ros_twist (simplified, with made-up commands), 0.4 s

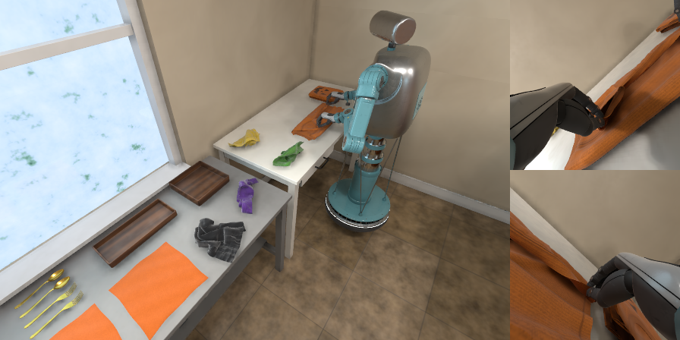R 431 -214 832, 52 0 -85, 85 0 52, 0, tips 16 44 122, 22 53 124, 5 52 123. L 331 117 843, 43 0 -90, -90 0 -43, 0, tips 17 -43 123, 22 -55 126, 4 -48 122. Base. Camera -271 1543 1759, 48 -59 -65, -79 -61 -4

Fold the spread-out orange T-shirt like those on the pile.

right_twist: {linear: {x: -0.004, y: -0.002, z: -0.004}, angular: {x: 0.00, y: 0.00, z: 0.00}}
right_gripper: {position: 0.000}
right_thumb: {thumb_x: -0.003, thumb_y: -0.012, thumb_z: 0.010}
right_index: {index_x: 0.001, index_y: 0.006, index_z: 0.006}
right_middle: {middle_x: 0.000, middle_y: 0.004, middle_z: 0.002}
left_twist: {linear: {x: -0.001, y: 0.000, z: -0.004}, angular: {x: 0.00, y: 0.01, z: 0.00}}
left_gripper: {position: 0.000}
left_thumb: {thumb_x: -0.002, thumb_y: 0.011, thumb_z: 0.009}
left_index: {index_x: 0.001, index_y: -0.008, index_z: 0.005}
left_middle: {middle_x: -0.001, middle_y: -0.006, middle_z: 0.001}
cmd_vel: {linear: {x: 0.000, y: 0.000}, angular: {z: 0.000}}
